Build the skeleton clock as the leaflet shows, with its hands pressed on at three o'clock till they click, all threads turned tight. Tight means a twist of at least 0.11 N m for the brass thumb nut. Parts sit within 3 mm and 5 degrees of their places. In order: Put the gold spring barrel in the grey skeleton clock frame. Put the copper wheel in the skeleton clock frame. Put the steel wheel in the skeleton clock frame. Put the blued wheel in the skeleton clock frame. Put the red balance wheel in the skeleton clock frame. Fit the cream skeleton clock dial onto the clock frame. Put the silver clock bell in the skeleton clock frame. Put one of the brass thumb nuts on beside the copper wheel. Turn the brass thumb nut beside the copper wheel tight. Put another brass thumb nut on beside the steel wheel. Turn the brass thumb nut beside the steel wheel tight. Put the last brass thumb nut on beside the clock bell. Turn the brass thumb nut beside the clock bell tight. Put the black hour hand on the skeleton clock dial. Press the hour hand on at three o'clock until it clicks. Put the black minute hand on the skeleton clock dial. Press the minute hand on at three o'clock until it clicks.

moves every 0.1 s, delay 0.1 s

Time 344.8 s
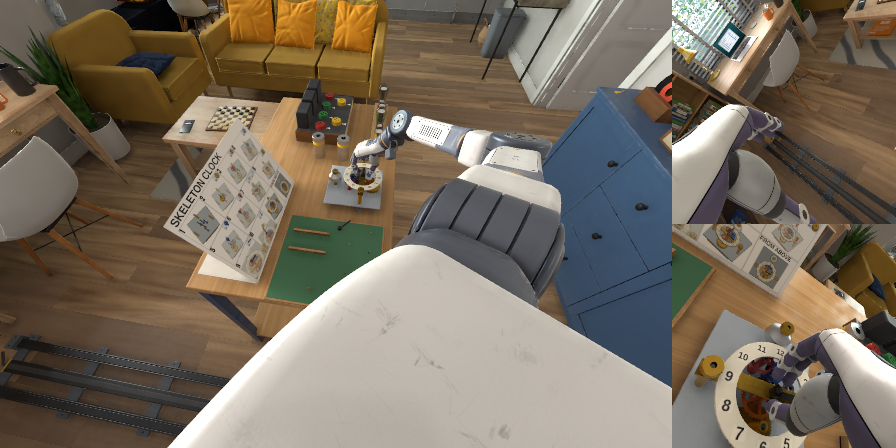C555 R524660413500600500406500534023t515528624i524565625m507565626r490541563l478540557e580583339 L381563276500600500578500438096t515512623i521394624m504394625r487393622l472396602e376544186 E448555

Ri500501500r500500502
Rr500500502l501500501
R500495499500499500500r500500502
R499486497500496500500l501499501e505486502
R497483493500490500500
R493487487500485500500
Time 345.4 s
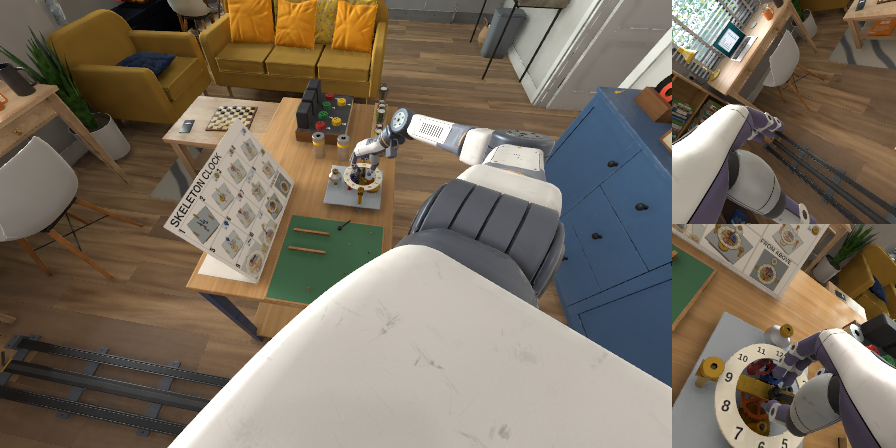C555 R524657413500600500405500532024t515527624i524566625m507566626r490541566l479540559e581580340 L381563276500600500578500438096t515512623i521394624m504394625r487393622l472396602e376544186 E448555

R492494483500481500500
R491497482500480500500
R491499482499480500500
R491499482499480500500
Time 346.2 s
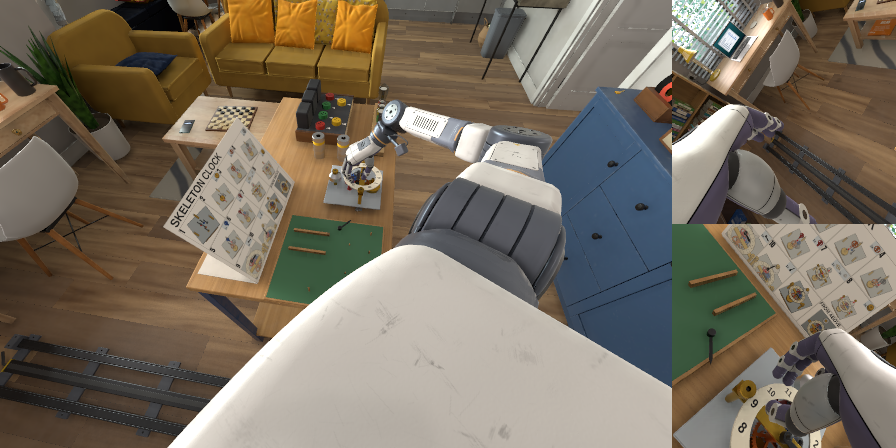C555 R517653400500600500402500480024t515527624i524566625m507566626r490541566l479539559e579581341 L381563276500600500578500438096t515512623i521394624m504394625r487393622l472396602e376544186 E448555

R491500482500480500500
R491501482499480500500
R491501482499480500500
R491501482499480500500
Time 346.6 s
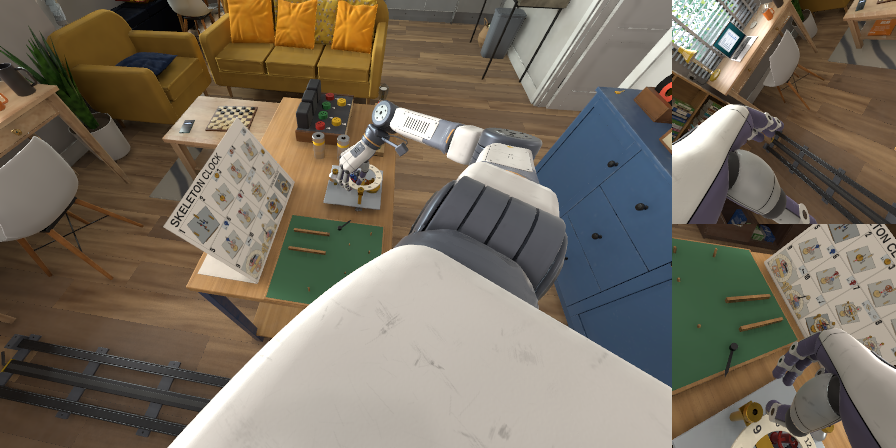C555 R513653392500600500411500454024t515527624i524566625m507566626r490541566l479539559e576583342 L381563276500600500578500438096t515512623i521394624m504394625r487393622l472396602e376544186 E448555

R491502482500480500500
R491503482500480500500
R492504482500480500500
R492505482500480500500
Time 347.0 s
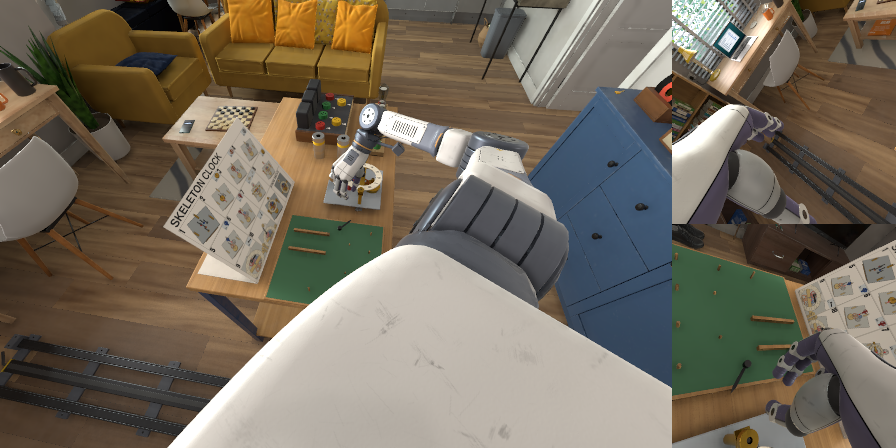C555 R510654385500600500428500431024t515527624i524566625m507566626r490541566l479539559e572586343 L381563276500600500578500438096t515512623i521394624m504394625r487393622l472396602e376544186 E448555

R492507483500480500500
R492509484499480500500
R492511485499480500500
R493513487500480500500
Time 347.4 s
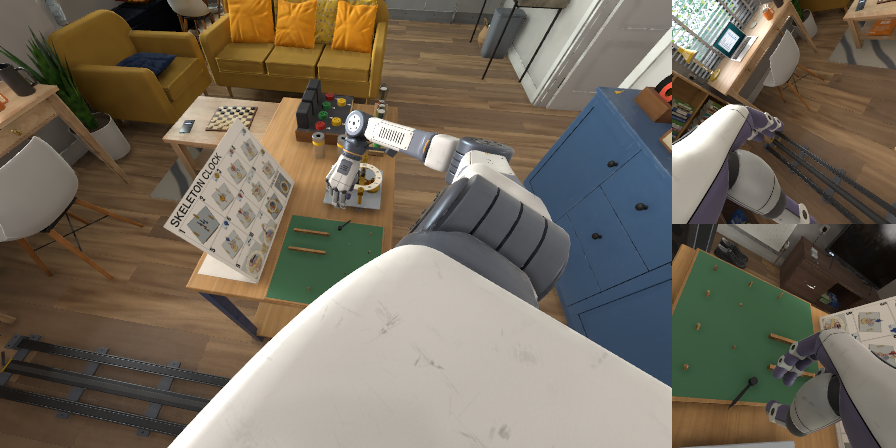C555 R507657378500600500450500413024t515527624i524566625m507566626r490541566l479539559e568589344 L381563276500600500578500438096t515512623i521394624m504394625r487393622l472396602e376544186 E448555

R494515488500480500500
R495516490500480500500
R496517492500480499500
R497519493500480499500
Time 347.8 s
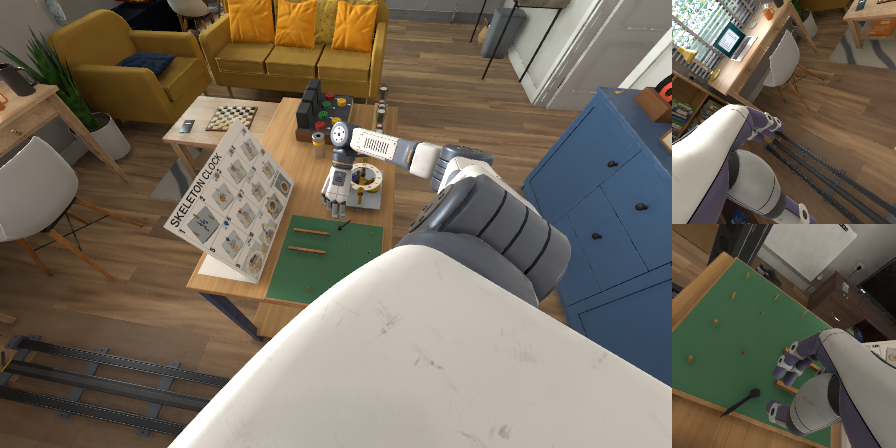C555 R504662373500600500477500403024t515527624i524566625m507566626r490541566l479539559e561594344 L381563276500600500578500438096t515512623i521394624m504394625r487393622l472396602e376544186 E448555

R498520495500480500500
R498520497500480500500
R499515499500484500500
R500508500
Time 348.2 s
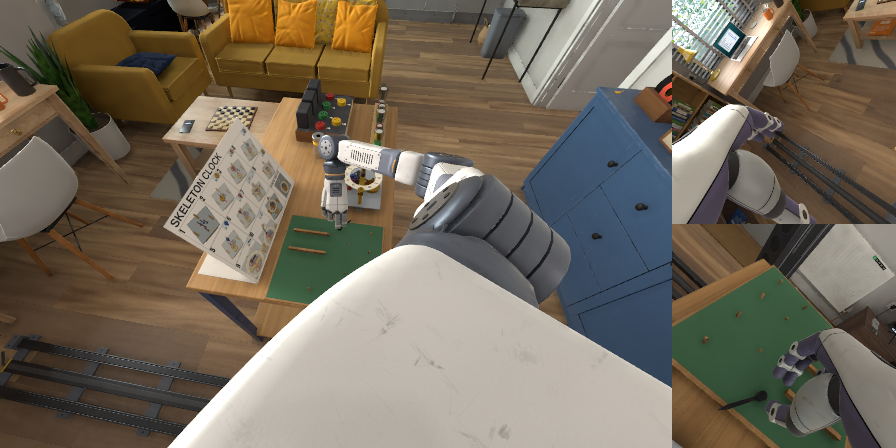C555 R503670371500600500505500400024t515527624i524566625m507566626r490541566l479539559e554598344 L381563276500600500578500438096t515512623i521394624m504394625r487393622l472396602e376544186 E448555

hold
hold
hold
R500507499500499500500
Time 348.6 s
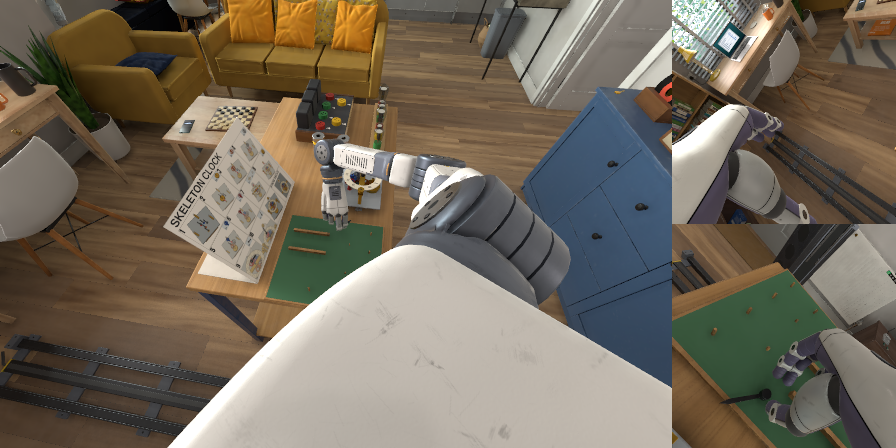C555 R503672371500600500512500401024t515527624i524566625m507566626r490541566l479539559e552599345 L381563276500600500578500438096t515512623i521394624m504394625r487393622l472396602e376544186 E448555

R501514499
R500516499500499500500
R500514500
R500511501
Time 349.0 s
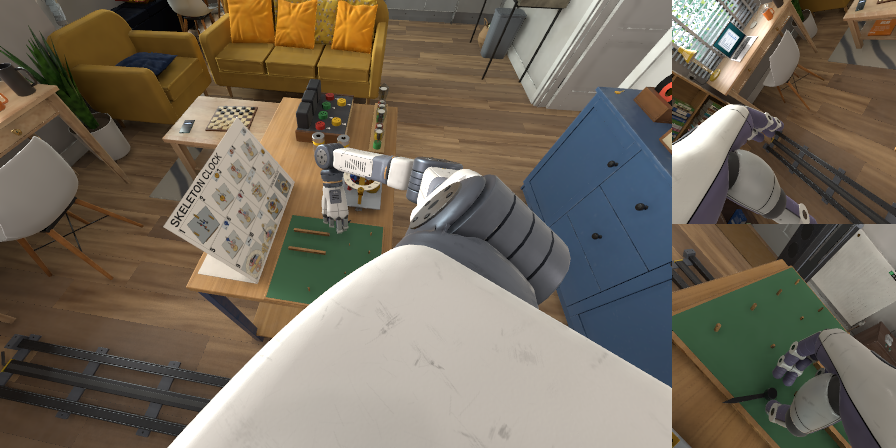C555 R503677370500600500513500401024t515527624i524566625m507566626r490541566l479539559e550600344 L381563276500600500578500438096t515512623i521394624m504394625r487393622l472396602e376544186 E448555

R500508500
R500505500
R500502500
hold
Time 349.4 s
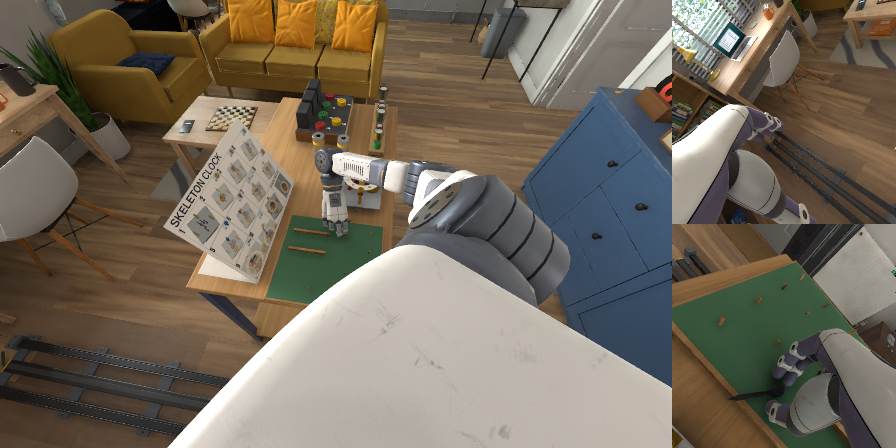C555 R503680370500600500513500401024t515527624i524566625m507566626r490541566l479539559e549602343 L381563276500600500578500438096t515512623i521394624m504394625r487393622l472396602e376544186 E448555

hold
Rt500505500i500495500m500494500
hold
Ri500495500m500494500
Rt500504500i500495500m500494500
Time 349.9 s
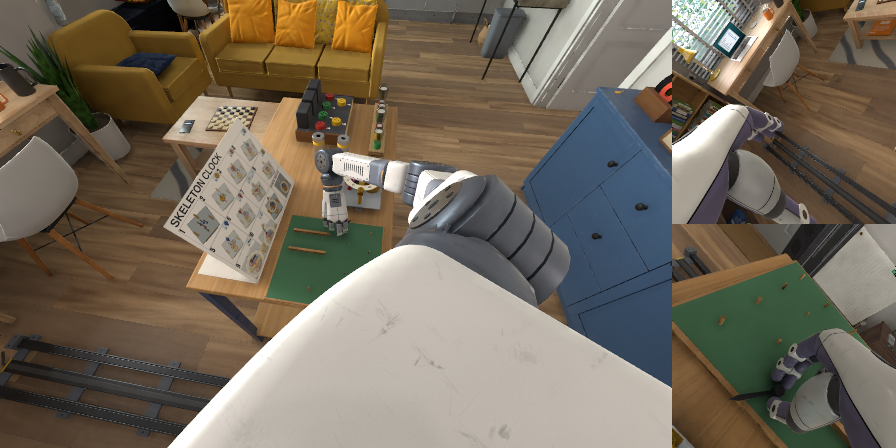C555 R503680370500600500513500401015t515532624i524562625m507561626r490541566l479539559e549602343 L381563276500600500578500438096t515512623i521394624m504394625r487393622l472396602e376544186 E448555

Rt500504500i500495500m500494500
Rt500504500i500495500m500494499
Rt500499500i500495500m499499499
Ri500495500
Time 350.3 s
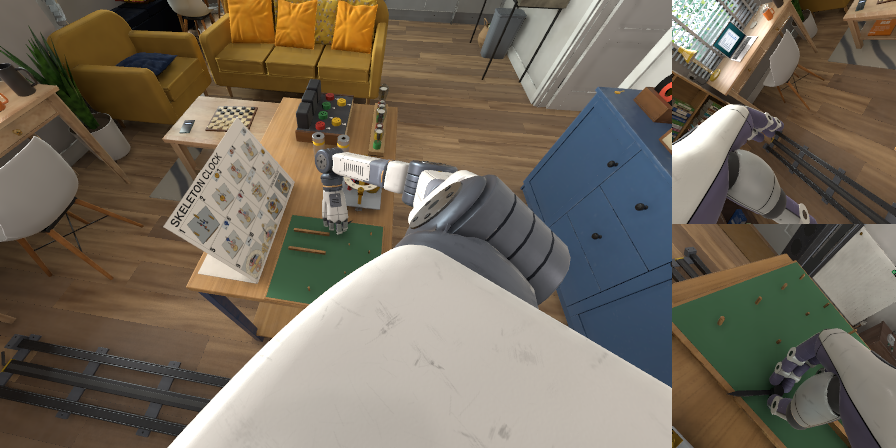C555 R503680371500600500513500401008t515534625i524557626m507556626r490541566l479539559e549602343 L381563276500600500578500438096t515512623i521394624m504394625r487393622l472396602e376544186 E448555

Rt500504499i500499499m499497499
Rt501510497i499498498m500495498r500500498l500500498
R500500500t501510498i499499499m500496499r500500497
R500498500t500507498r500500497l501500497
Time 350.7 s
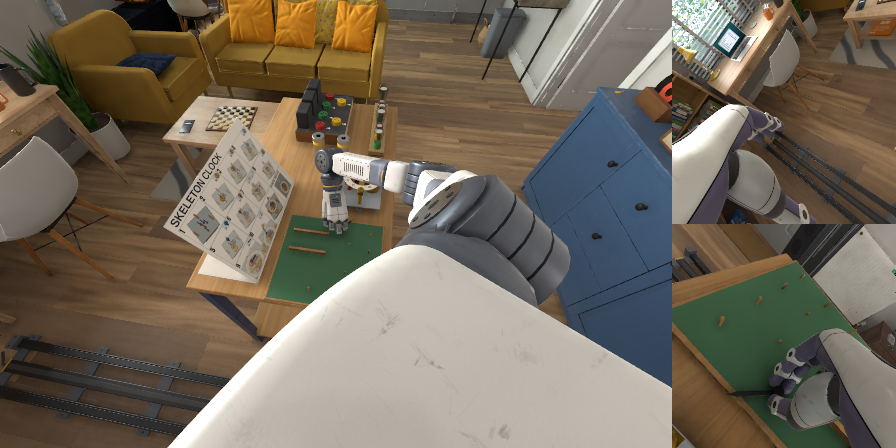C555 R503680371500600500513500401006t515534624i524556625m506555625r490540565l479539558e549602343 L381563276500600500578500438096t515512623i521394624m504394625r487393622l472396602e376544186 E448555

R500495500r500500497
R500492500t500505499r500500497l500501498
R500490500m500496498l500501498
R500487500
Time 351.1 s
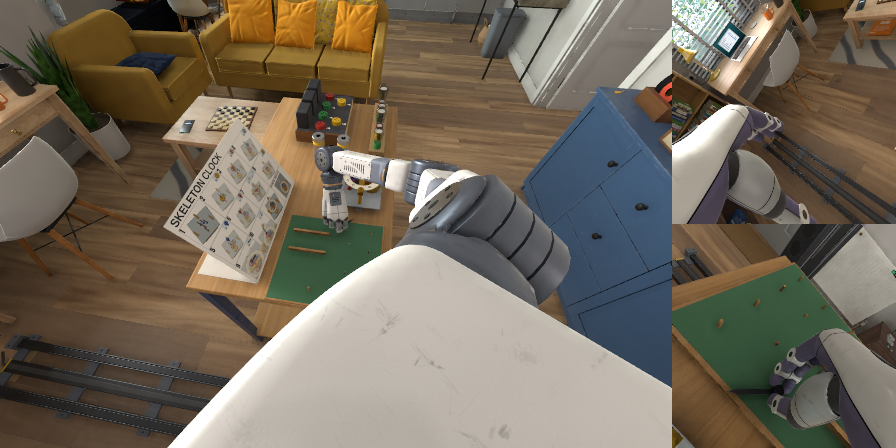C555 R503678371500600500513500401007t515535624i524556626m506556626r490540561l479540555e549601344 L381563276500600500578500438096t515512623i521394624m504394625r487393622l472396602e376544186 E448555

R500486500t500506498r500501498e507491504
R500485500l500500499
R500487500i499497499
Rr500501499
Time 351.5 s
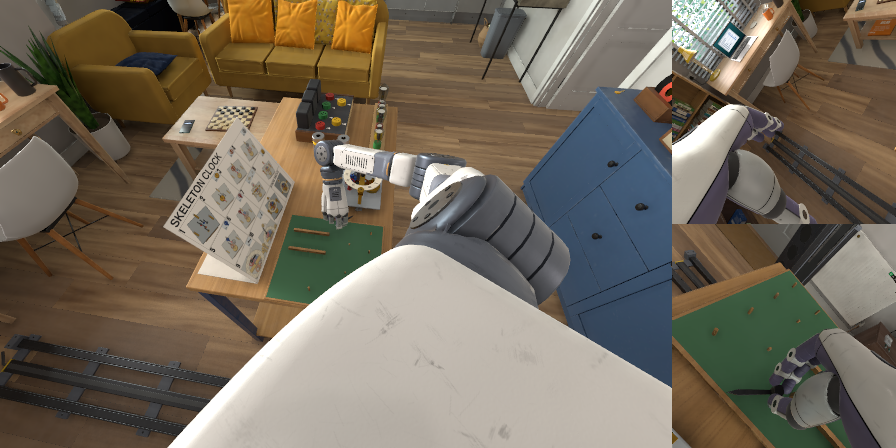C555 R503672370500600500513500401006t515535624i524556626m506556625r490541559l478540554e552598345 L381563276500600500578500438096t515512623i521394624m504394625r487393622l472396602e376544186 E448555

Rt500507498
Rm500496498
hold
R500499500500501500500l500501499
R500496500500508500500r500500499
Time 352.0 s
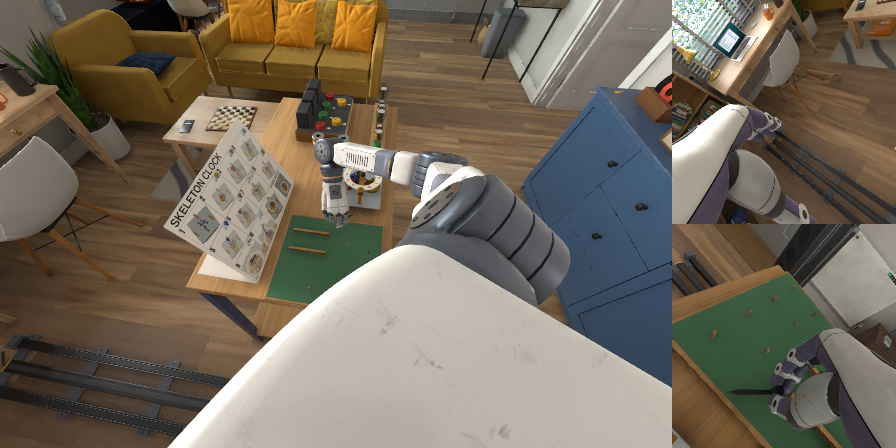C555 R503671371500600500513500401006t515534624i523556626m506555625r490542559l478540554e553598345 L381563276500600500578500438096t515512623i521394624m504394625r487393622l472396602e376544186 E448555

R500492500500515500500
R501490501500519500500
R501489501500520500500t500508498i500496499m500495498
R501489501500521500500
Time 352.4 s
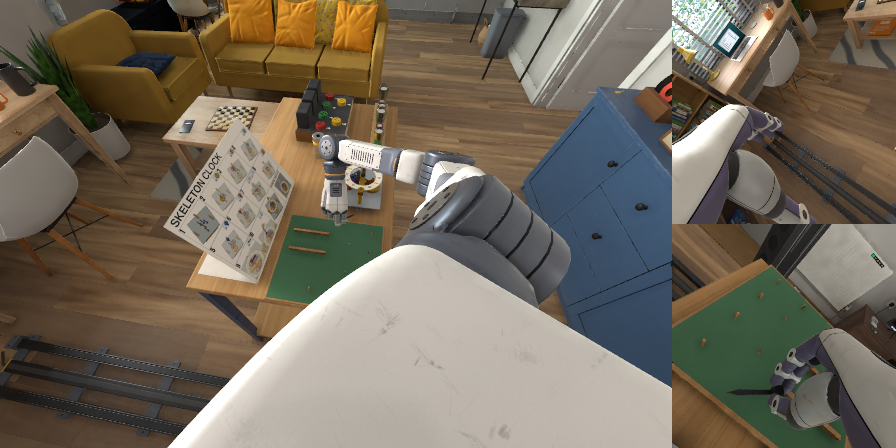C555 R503668371500600500497500400006t515534624i523556626m506555625r490542558l478541553e556596345 L381563276500600500578500438096t515512623i521394624m504394625r487393622l472396602e376544186 E448555

R501489501500521500500
R501489502500520500500
R501489503500520501500
R501490503500520501500
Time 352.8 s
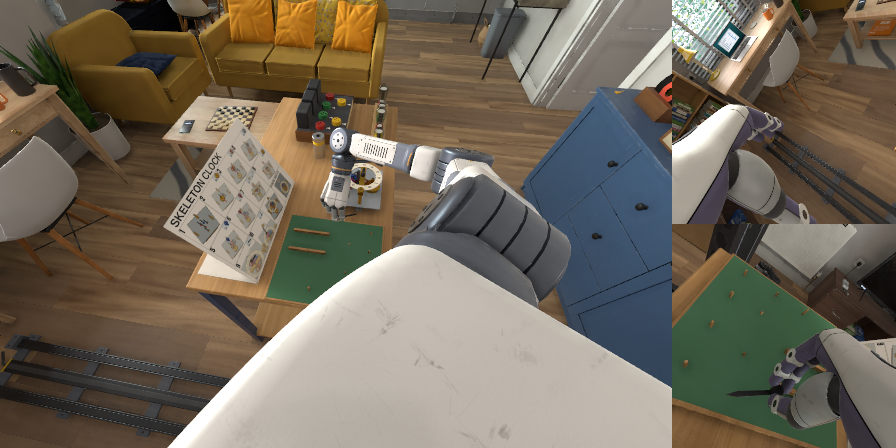C555 R504664371501600500468500405006t515535624i524555626m507555625r490542558l478541553e563594343 L381563276500600500578500438096t515512623i521394624m504394625r487393622l472396602e376544186 E448555

R502490504500520500500
R502490504500520500500
R502490505500520500500
R502491505500520500500
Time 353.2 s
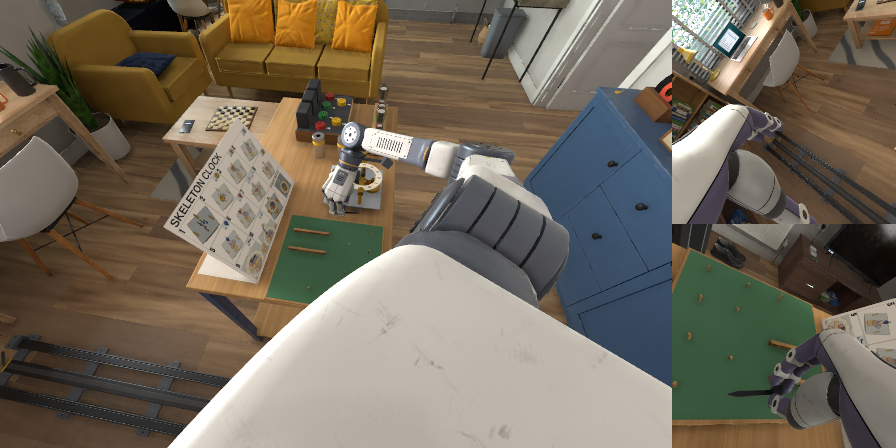C555 R504660373500600500443500418006t515535624i524555626m507555625r490542558l478541553e571590342 L381563276500600500578500438096t515512623i521394624m504394625r487393622l472396602e376544186 E448555

R503491505500520500500
R503492506500520500500
R503493506500520501500e516482497
R503493507500520501500
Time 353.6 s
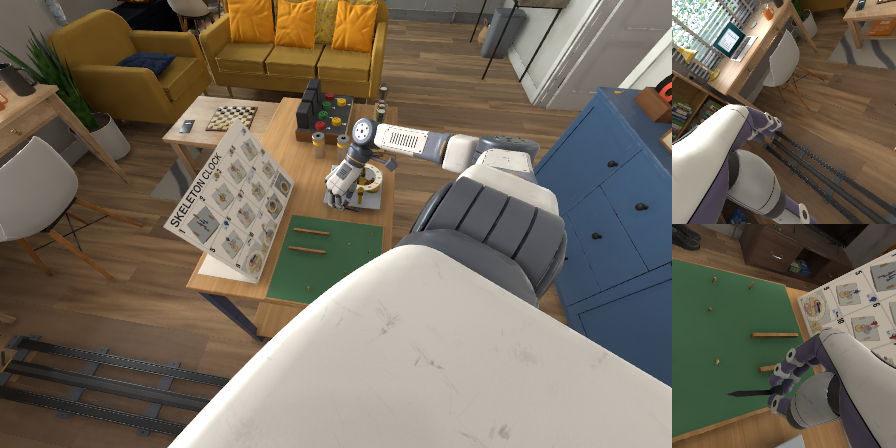C555 R505656375501600500422500437006t515535624i524555626m507555625r490542558l478541553e577584340 L381563276500600500578500438096t515512623i521394624m504394625r487393622l472396602e376544186 E448555

R504493508500519500500
R504494508500519500500
R504495509500520500500
R504496509500520500500
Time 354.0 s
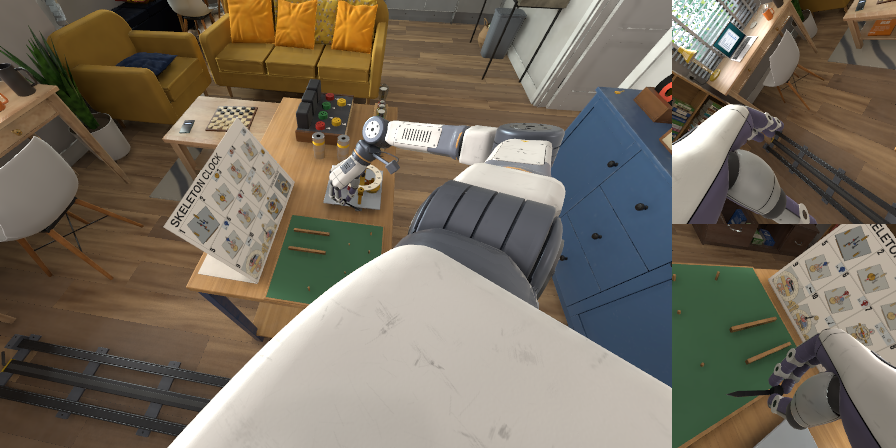C555 R507654378500600500408500461006t515535624i524555626m507555625r490542558l478541553e583577339 L381563276500600500578500438096t515512623i521394624m504394625r487393622l472396602e376544186 E448555

R505496509501520500500
R505496508501520500500
R505496509500520500500
R504497509500520500500t501507498m499495498e508492495
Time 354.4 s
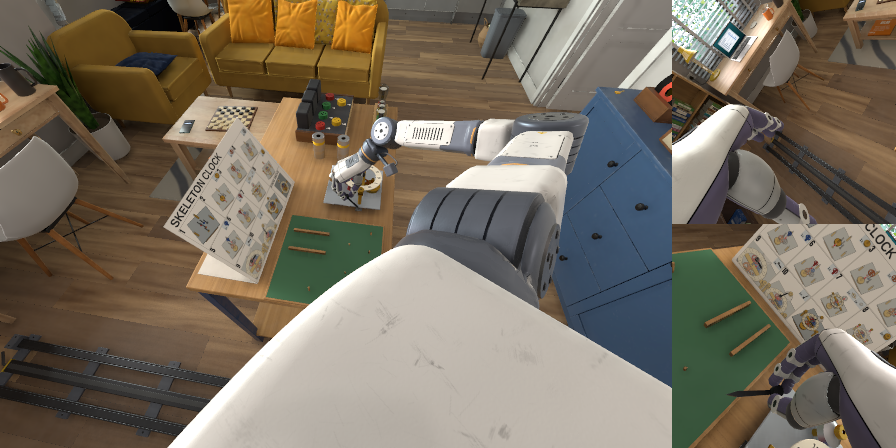C555 R509652382500600500401500489006t515535624i524555626m507555625r490542558l478541553e587572337 L381563276500600500578500438096t515512623i521394624m504394625r487393622l472396602e376544186 E448555

R504498510500520500500e507492496
R504498510500520500500e506494496
R504498510500520500500e506495495
R505498509500520500500e506501493
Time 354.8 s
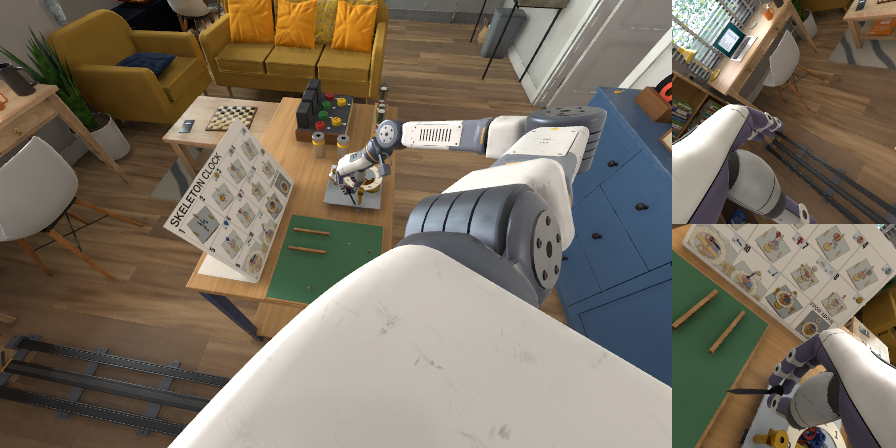C555 R510650386500600500401500517006t516534625i524555626m506555625r490542558l478541553e590568336 L381563276500600500578500438096t515512623i521394624m504394625r487393622l472396602e376544186 E448555

R505499509500520500500e507509490
R505499509501520500500e506514489
R504499510501520500500
R504500510500520500500
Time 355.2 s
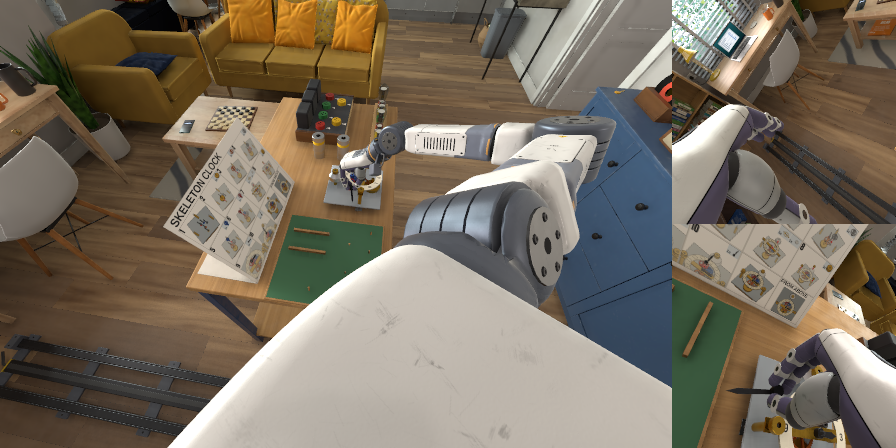C555 R512650389500600500410500544006t516534625i524555626m506555625r490542558l478541553e593571332 L381563276500600500578500438096t515512623i521394624m504394625r487393622l472396602e376544186 E448555

R505501510500520500500
R505500510500520500500
R505500510500520500500
R505500510500521500500
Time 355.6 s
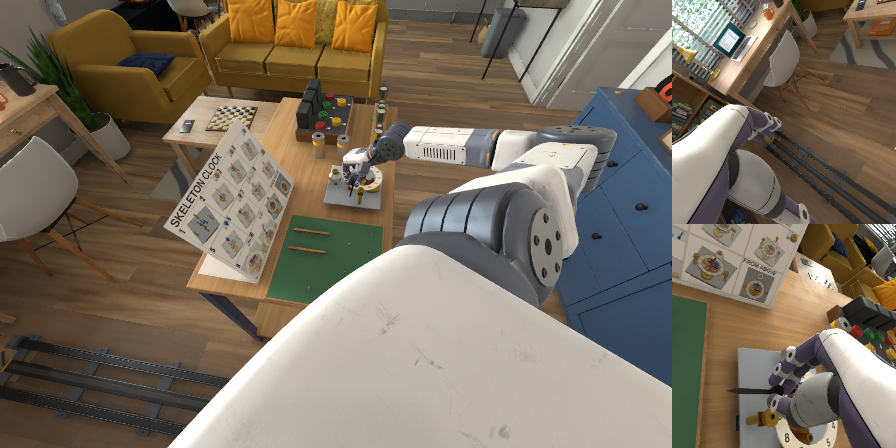C555 R514650393500600500426500567006t516534625i524555626m506555625r490542558l478541553e594574330 L381563276500600500578500438096t515512623i521394624m504394625r487393622l472396602e376544186 E448555

R504500510500521500500
R504500509500520500500
R504500510500520500500
R505501510500520500500
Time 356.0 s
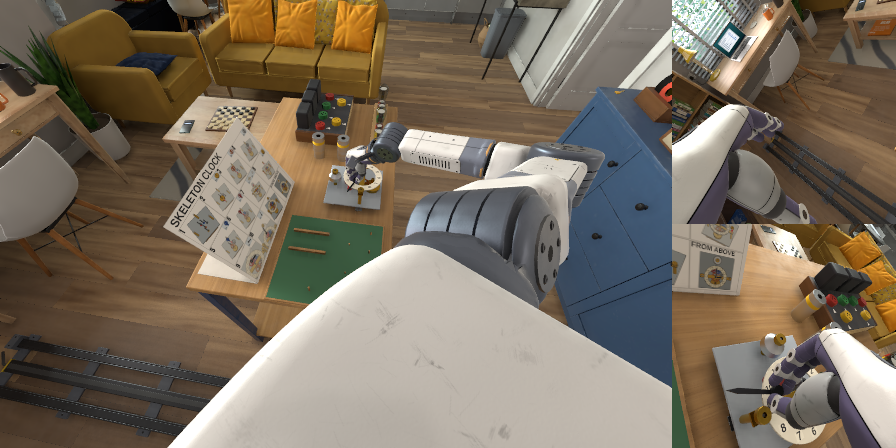C555 R516650397500600500447500585006t516534625i524555626m506555625r490542558l478541553e593580328 L381563276500600500578500438096t515512623i521394624m504394625r487393622l472396602e376544186 E448555

R505500510500520500500
R505500510500520500500
R505500510500520500500e490513502
R505501510500520500500e489511504
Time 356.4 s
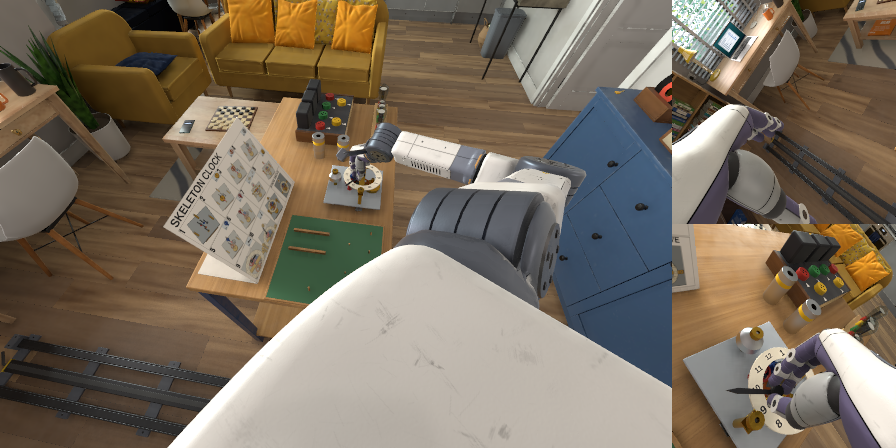C555 R518650401499600500474500596006t516534625i524555626m506555625r490542558l478541553e589587327 L381563276500600500578500438096t515512623i521394624m504394625r487393622l472396602e376544186 E448555

R504501509500520500500
R504501509500520500500
R504501509500518499500
R503500506500512499500
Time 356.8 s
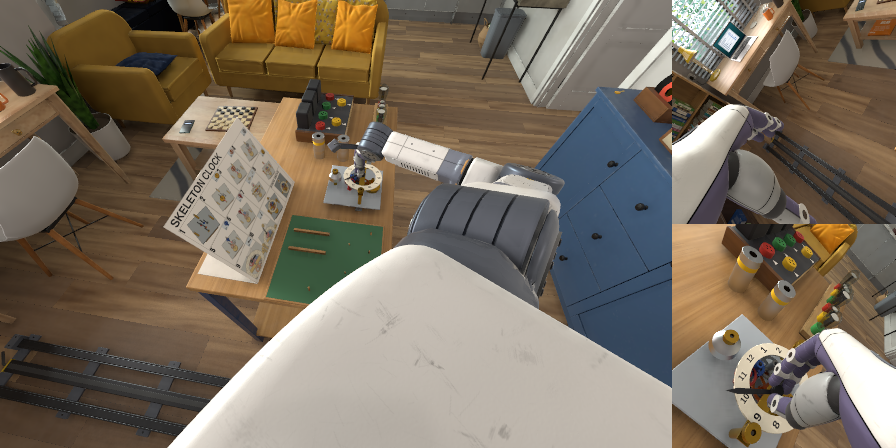C555 R520651405499600500502500600006t516534625i524555626m506555625r490542558l478541553e585593328 L381563276500600500578500438096t515512623i521394624m504394625r487393622l472396602e376544186 E448555

hold
Rt499507498
hold
R500500500
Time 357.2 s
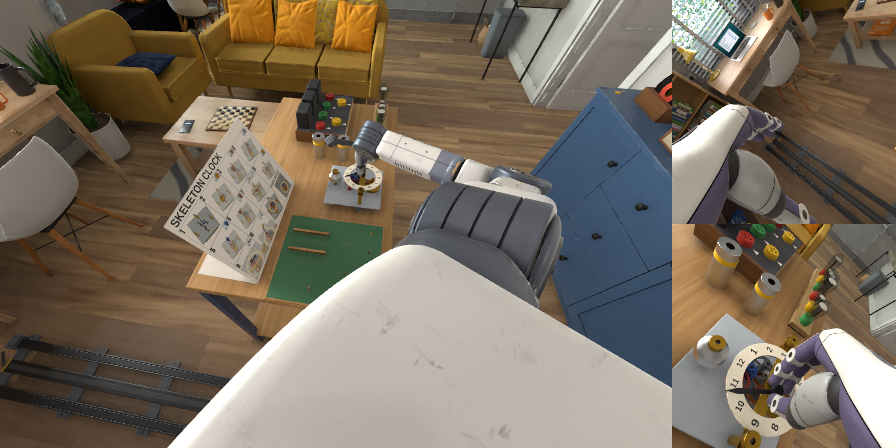C555 R521651407500600500512500599006t516534625i524555626m506555625r490542558l478541553e582595329 L381563276500600500578500438096t515512623i521394624m504394625r487393622l472396602e376544186 E448555

R501501502500504500500
R503501506500512500500
R504502509500518500500
R504501510500520500500
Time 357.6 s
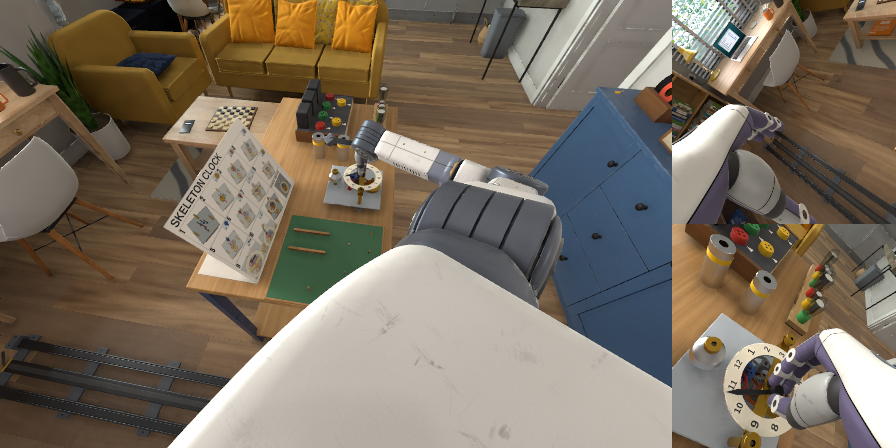C555 R521651408500600500519500598006t516534624i524555626m506555625r490542558l478541553e581596330 L381563276500600500578500438096t515512623i521394624m504394625r487393622l472396602e376544186 E448555

R504502510500520500500
R504502510501520500500
R504505508500519500500
R503508506500517500500
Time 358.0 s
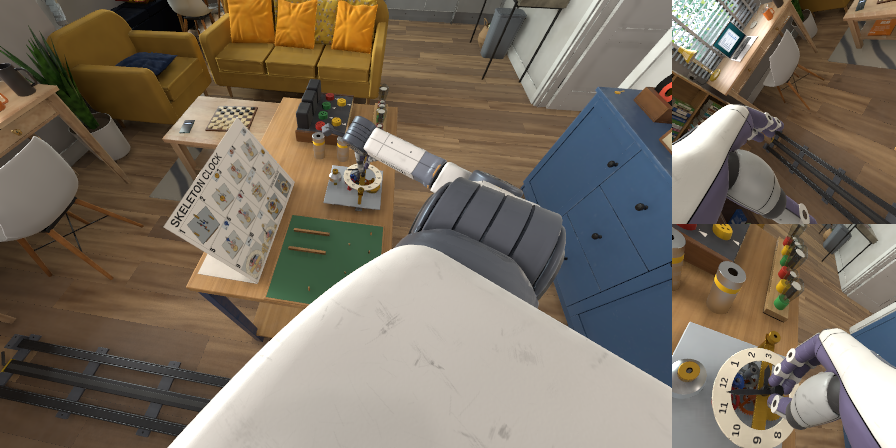C555 R523652412500600500546500589006t516534624i524555626m506555625r490542558l478541553e573601332 L381563276500600500578500438096t515512623i521394624m504394625r487393622l472396602e376544186 E448555

R502508504500512500500
hold
hold
hold
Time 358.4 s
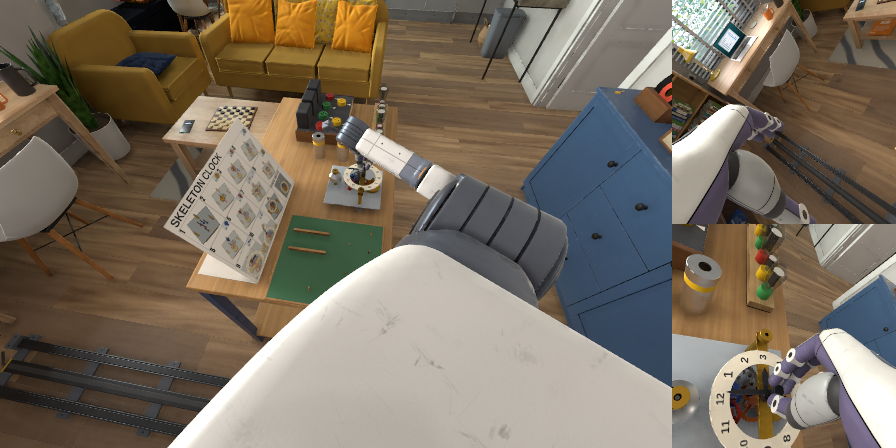C555 R524654414499600500560500580006t516534624i524555626m506555625r490542558l478541553e567604333 L381563276500600500578500438096t515512623i521394624m504394625r487393622l472396602e376544186 E448555

R500502499
R500505499e501499501
R500506499
R500505500
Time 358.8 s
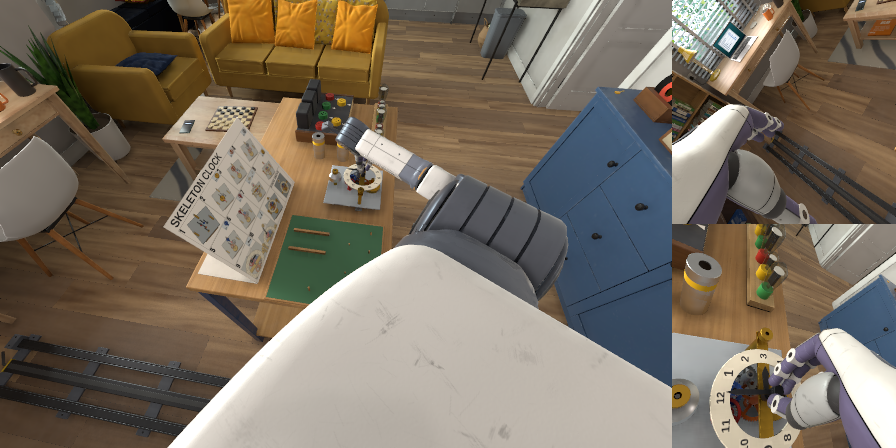C555 R524655413500600500560500580006t516534624i524555626m506555625r490542558l478541553e567604333 L381563276500600500578500438096t515512623i521394624m504394625r487393622l472396602e376544186 E448555

R500504500
R500504500
hold
hold
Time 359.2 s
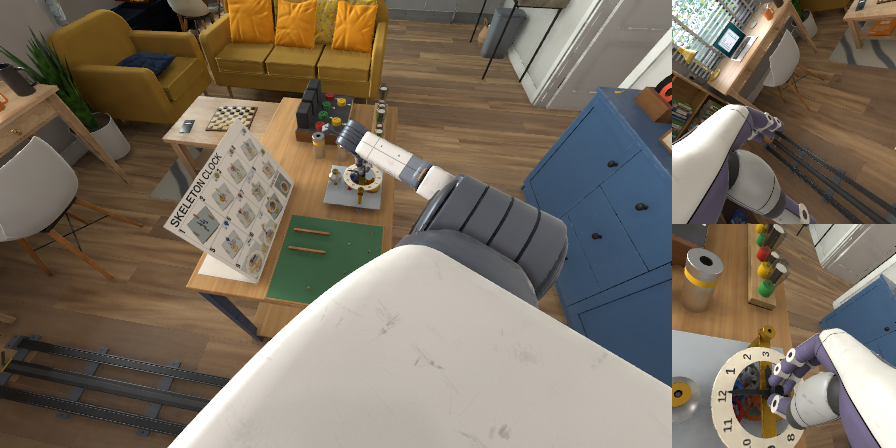C555 R524657413500600500560500580006t516534624i524555626m506555625r490542558l478541553e567604333 L381563276500600500578500438096t515512623i521394624m504394625r487393622l472396602e376544186 E448555

hold
Rt500505499i499498499m500496498
Rt500502500i500499500m500499500
Rt500499500i500501500m500501500
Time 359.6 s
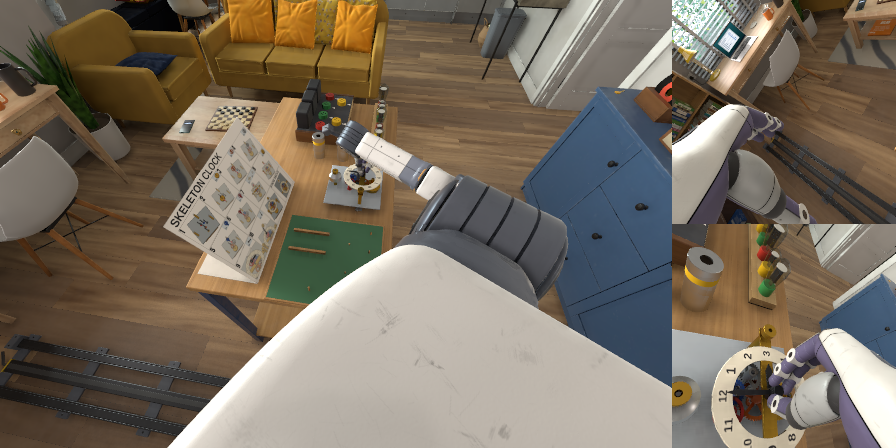C555 R524657413500600500560500580006t516534625i524555626m506555625r490542558l478541553e567604333 L381563276500600500578500438096t515512623i521394624m504394625r487393622l472396602e376544186 E448555

Rt500497500i500503500m500503500
Rt500495500i500505500m500505500
Rt500485499i500518499m500519499r500500502l501498502
Ri500517500m500518500l500499504
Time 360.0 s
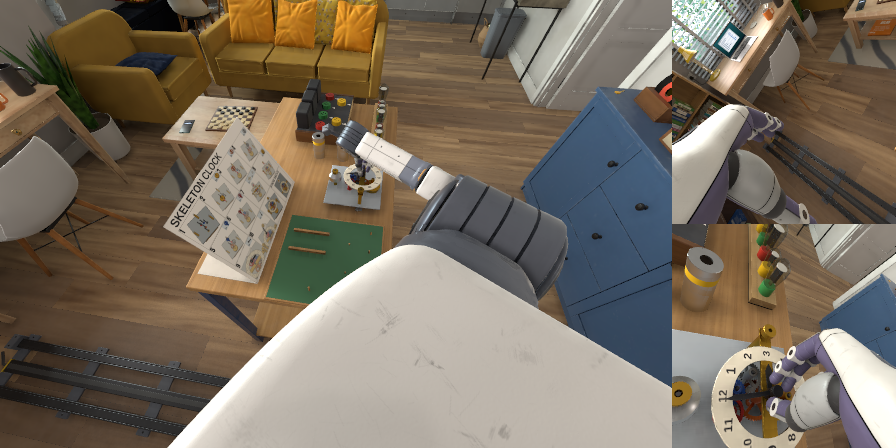C555 R524657413500600500560500580015t515529625i524560626m506560626r490542558l478541553e567604333 L381563276500600500578500438096t515512623i521394624m504394625r487393622l472396602e376544186 E448555

Rt500491500r500499506
Rm500504500l500500503
Rr500499504
Rl500500502
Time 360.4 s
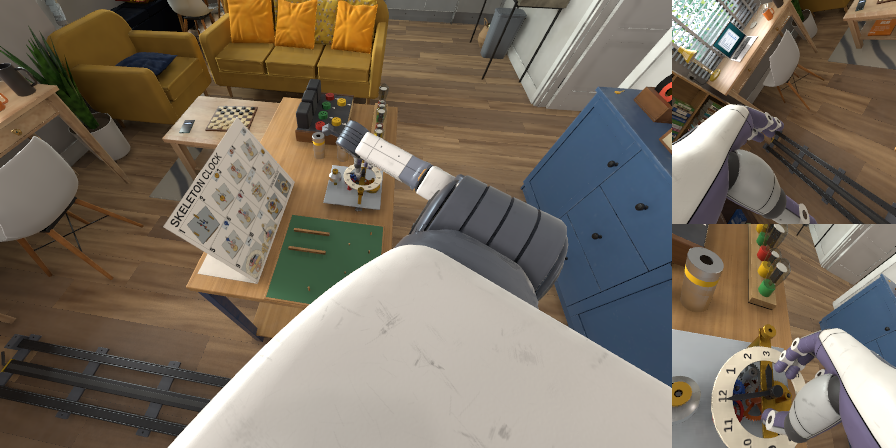C555 R524657413500600500560500580043t515518625i524575626m506576625r490541564l478540557e567604333 L381563276500600500578500438096t515512623i521394624m504394625r487393622l472396602e376544186 E448555

Rr500500502
Rl501500501
Rl501499501
R500499500
R500495500
R500491499
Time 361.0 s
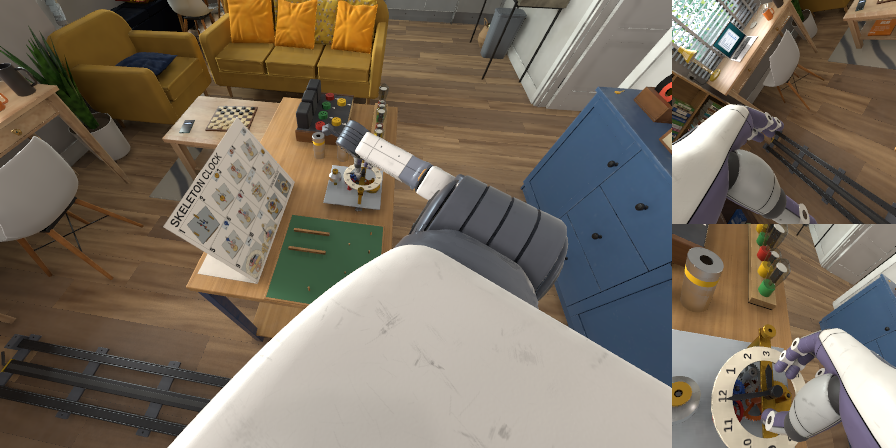C555 R524657413500600500560500580043t515518625i524575626m506576625r490541566l479539559e567604333 L381563276500600500578500438096t515512623i521394624m504394625r487393622l472396602e376544186 E448555

R498493493
R495497486
R493500482
R494500483
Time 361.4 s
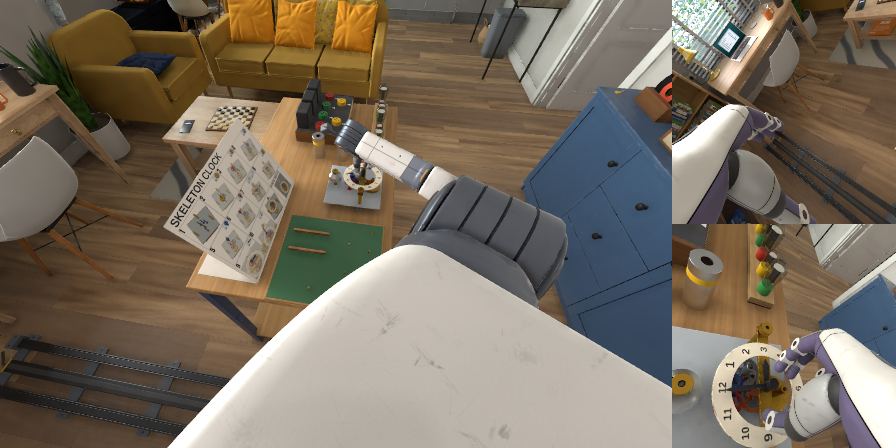C555 R523654410500600501560500580043t515518625i524575626m506576625r490541566l479539559e568604332 L381563276500600500578500438096t515512623i521394624m504394625r487393622l472396602e376544186 E448555

R496500489
hold
hold
hold
R498500507
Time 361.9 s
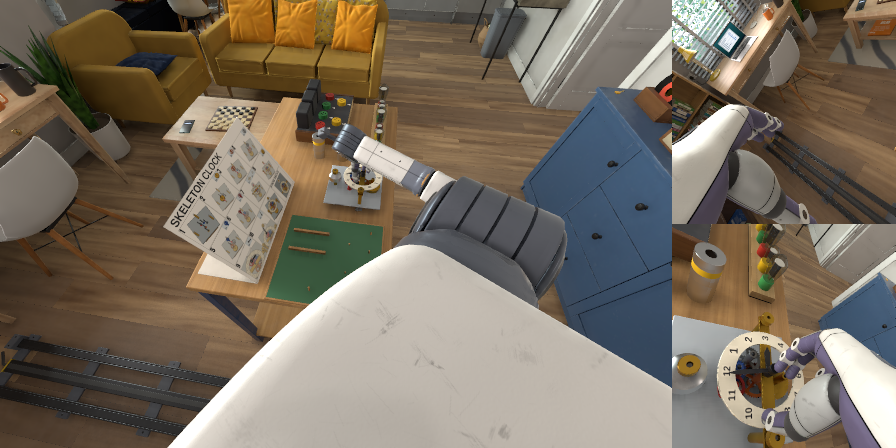C555 R521654406500600501560500580043t515518625i524575626m506576625r490541566l479539559e569605331 L381563276500600500578500438096t515512623i521394624m504394625r487393622l472396602e376544186 E448555

R495500514
R493500517
R493500517
R494500517
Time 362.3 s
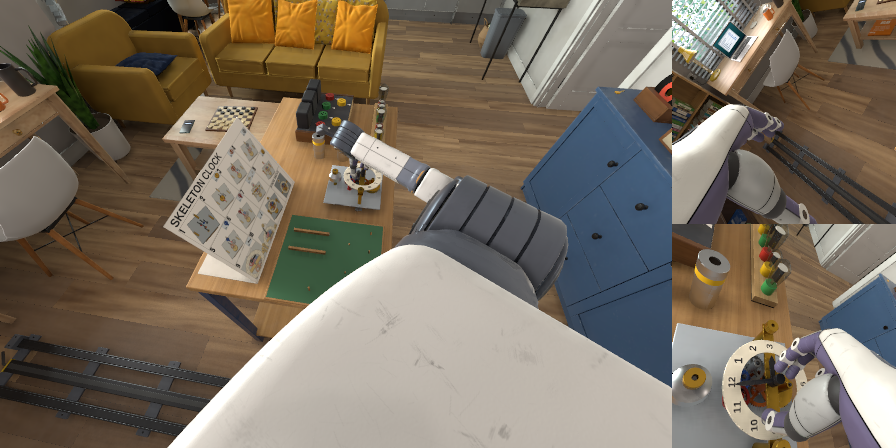C555 R520654410500600500560500580043t515518625i524575626m506576625r490541566l479539559e566605333 L381563276500600500578500438096t515512623i521394624m504394625r487393622l472396602e376544186 E448555

R494501516
R496508510
R498514504
R500514501
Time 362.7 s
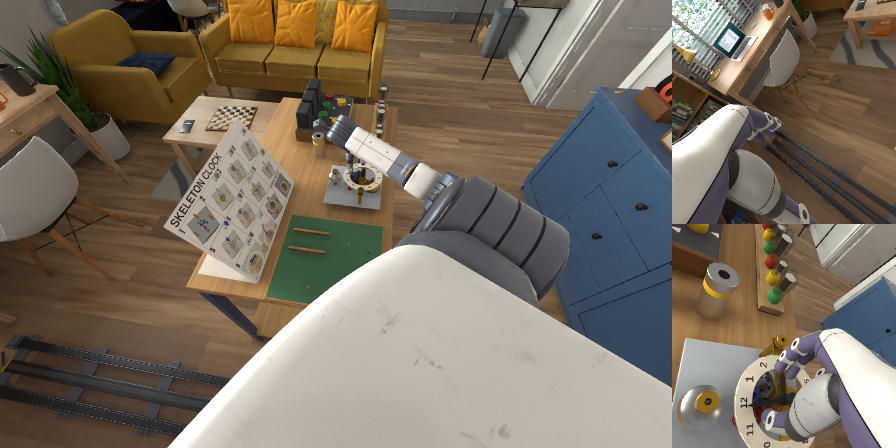C555 R517655416500600500560500580043t515518625i524575626m506576625r490541566l479539559e560606336 L381563276500600500578500438096t515512623i521394624m504394625r487393622l472396602e376544186 E448555

R500509501
R500504502
R499501503
R499500503
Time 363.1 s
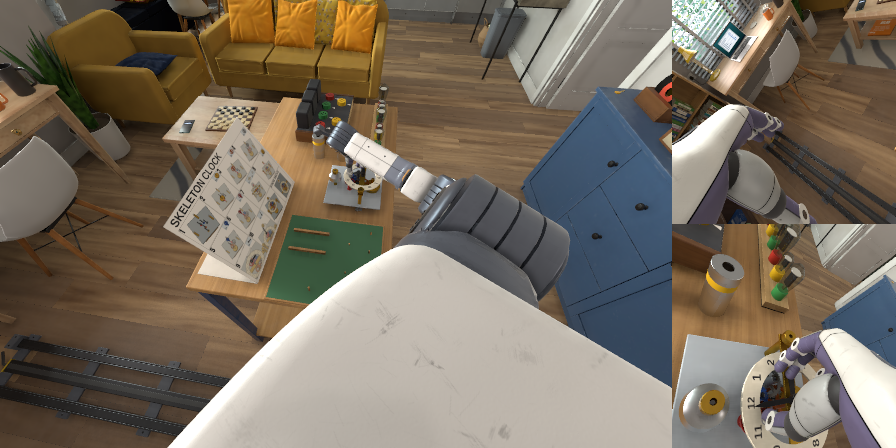C555 R517660417500600500560500580043t515518625i524575626m506576625r490541566l479539559e559607335 L381563276500600500578500438096t515512623i521394624m504394625r487393622l472396602e376544186 E448555

R500500503
R500500503
hold
R500499501
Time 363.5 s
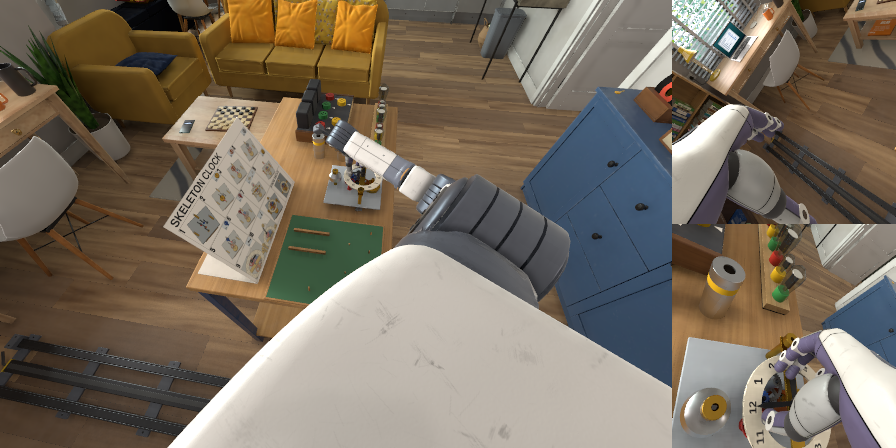C555 R517660418500600500560500580043t515518625i524575626m506576625r490541566l479539559e558607336 L381563276500600500578500438096t515512623i521394624m504394625r487393622l472396602e376544186 E448555

hold
hold
R500490500e503494504
R500482499
R503484492
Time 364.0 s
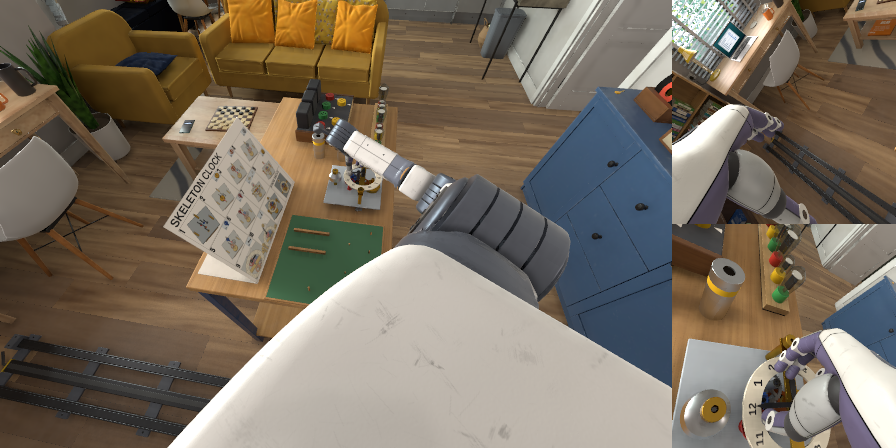C555 R517658418500600500560500580043t515518625i524575626m506576625r490541566l479539559e559606336 L381563276500600500578500438096t515512623i521394624m504394625r487393622l472396602e376544186 E448555

R506494484
R507499480
R507501480
R507501480
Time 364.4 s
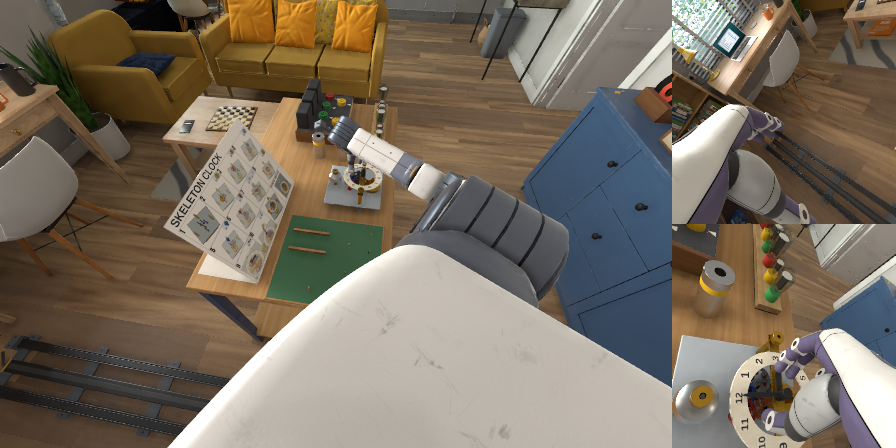C555 R519654413500600501560500580043t515518625i524575626m506576625r490541566l479539559e564605334 L381563276500600500578500438096t515512623i521394624m504394625r487393622l472396602e376544186 E448555

R506501481
R504500487
hold
hold
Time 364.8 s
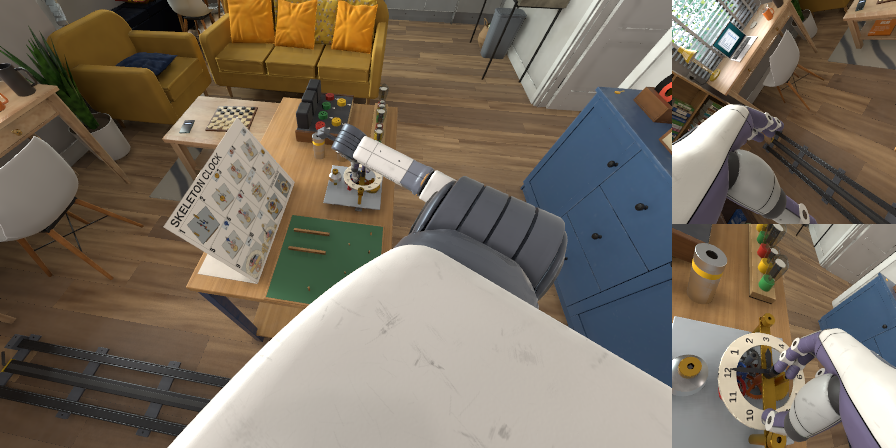C555 R521655406500600501560500580043t515518625i524575626m506576625r490541566l479539559e569605331 L381563276500600500578500438096t515512623i521394624m504394625r487393622l472396602e376544186 E448555

hold
R500501501
hold
R501502500
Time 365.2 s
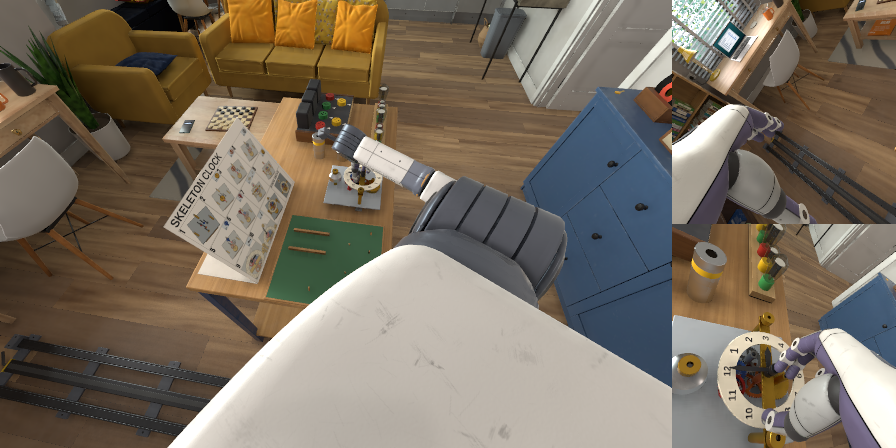C555 R521655406500600500560500580043t515518625i524575626m506576625r490541566l479539559e569605330 L381563276500600500578500438096t515512623i521394624m504394625r487393622l472396602e376544186 E448555

R500504500
R500506500
R499508499
R499510499499500500500i500501500
